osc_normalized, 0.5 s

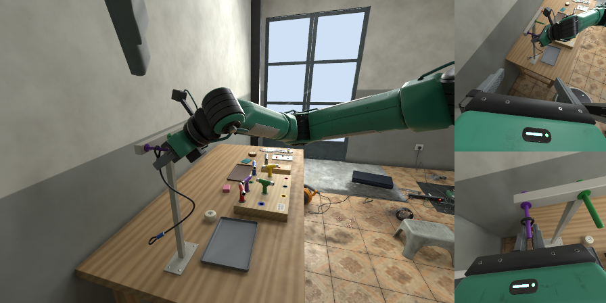R 713 -164 415, 79 -4 -61, -6 -100 -1, 13. L 591 133 642, 33 -65 -68, -94 -28 -20, 110. Camera 430 265 615, 25 -91 -34, -97 -25 -3

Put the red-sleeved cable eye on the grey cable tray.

[-0.048, -0.002, 0.023, 0.000, 0.000, 0.000, 1.00, 0.000, 0.000, 0.000, 0.000, 0.000, 0.000, -1.00]
